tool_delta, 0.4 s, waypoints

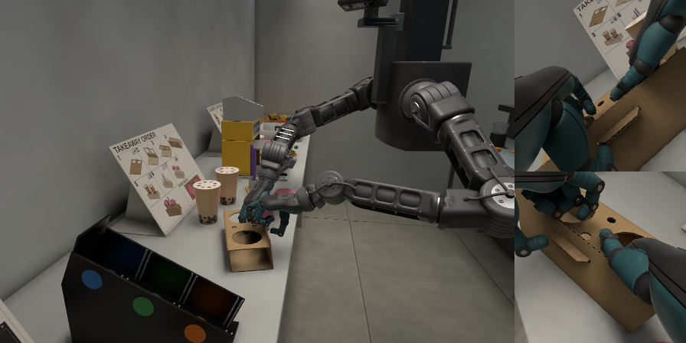R 27 457 929, 27 94 -22, -85 13 -51, 0, tips 54 105 72, 21 103 125, 0 88 123, -13 104 120. L 13 423 837, -42 90 5, 90 43 -12, 27, tips 16 -17 107, 16 -76 107, 7 -44 74, -10 -40 66. Camera 1246, 0 30 96, 100 0 0

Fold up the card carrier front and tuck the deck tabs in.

R495494513506502502500t501500501i500501500m499501499r498492505 L510507504501500500501t499501500i500499500m500500500r500499500
